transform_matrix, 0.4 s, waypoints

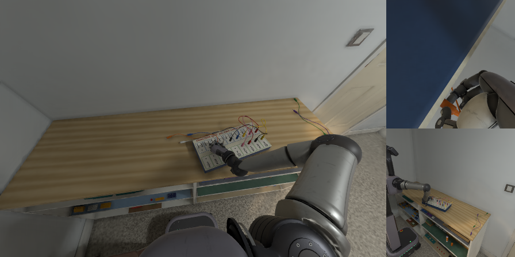R 481 -194 63, 89 -28 -35, 30 95 0, 1, tips 14 28 90, 16 47 91, 6 38 53, -8 36 47. Base. Head -8 52. Camera 124 -11 676, 61 -9 -79, -14 -99 0
matrix: -0.331 0.302 0.894 0.481 0.108 0.953 -0.283 -0.194 -0.938 0.003 -0.348 0.063; gripper: 0.001; thumb: 0.014 0.028 0.090; index: 0.016 0.047 0.091; middle: 0.006 0.038 0.053; ring: -0.008 0.036 0.047
base: 0.000 0.000 0.000
head: -0.140 0.909

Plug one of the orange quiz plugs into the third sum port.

matrix: -0.340 0.303 0.890 0.480 0.110 0.953 -0.283 -0.196 -0.934 0.001 -0.357 0.053; gripper: 0.000; thumb: 0.017 0.044 0.083; index: 0.020 0.031 0.078
